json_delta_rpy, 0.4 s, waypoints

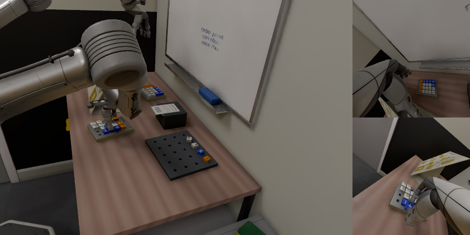R 534 -33 835, 0 2 -100, 22 98 2, 6, tips 17 35 122, 19 66 124, 7 48 72, -10 44 64. L 799 162 1113, 0 0 -100, -87 -50 0, 104, tips 9 10 133, 25 -112 135, 6 -113 135, -11 -113 131. Base. Camera 214 -817 1379, 56 65 -51, 79 -61 8

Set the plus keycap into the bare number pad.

{"right": {"position": {"x": -20.3, "y": 31.9, "z": -13.2}, "rotation": {"roll": 0.6, "pitch": 0.4, "yaw": 4.2}, "grip": 0.00, "thumb": {"thumb_x": 0.0, "thumb_y": 4.0, "thumb_z": -1.2}, "index": {"index_x": -0.2, "index_y": -3.7, "index_z": -1.2}, "middle": {"middle_x": 0.0, "middle_y": 0.0, "middle_z": -0.1}, "ring": {"ring_x": 0.0, "ring_y": 0.0, "ring_z": -0.1}}, "left": {"position": {"x": 0.1, "y": 0.4, "z": -0.1}}, "base": {"forward": 0.0, "left": -0.1, "turn_left": 0.0}}
